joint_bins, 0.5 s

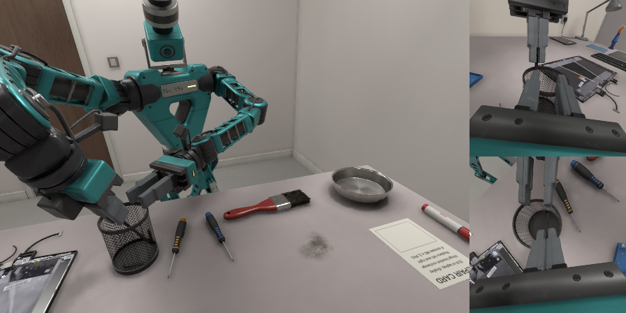R joints -56 129 36 59 -36 96 -122, 469 -414 133, -22 40 -89, 89 45 -2, 5. L joints 73 -14 -93 67 -27 -4 -78, 431 -356 120, 21 -97 -8, -98 -21 0, 27. Torso joints 140. Camera 846 -504 369, -64 65 -41, 73 68 -7

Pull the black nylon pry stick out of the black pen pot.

129 128 128 130 128 127 130 0 128 128 128 128 128 128 128 72 128
